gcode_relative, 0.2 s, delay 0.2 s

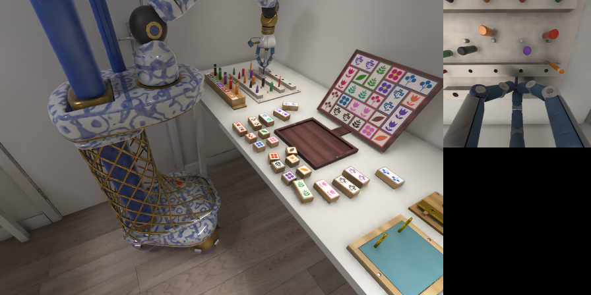R 610 154 871, 0 0 -100, 49 87 1, 4, tips 0 -13 144, 7 4 142, -7 4 142. Base. Camera -57 -796 1312, 31 69 -65, 91 -42 -2

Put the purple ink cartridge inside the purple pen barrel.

G91 G1 X0.0 Y0.0 Z0.0 A0.0 B0.0 C0.0 S19.8
M100 (thumb) 0.0 2.6 -1.4
M100 (index) -3.3 -0.9 -1.5
M100 (middle) 2.9 -1.7 -1.5
